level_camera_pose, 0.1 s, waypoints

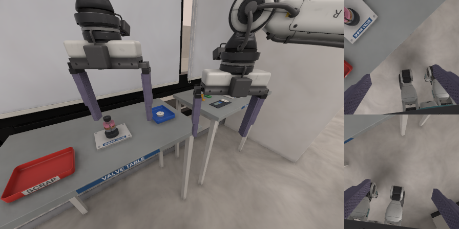R 134 211 259, 0 100 0, 100 0 -1, 128. L -130 157 261, 0 100 0, 100 0 -1, 128. Base. Camera 384, 0 51 86, 100 0 0
R534553315500600500600500499128 L468539315500600500600500499128 B500500500

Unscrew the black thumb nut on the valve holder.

R533553315 B576500500
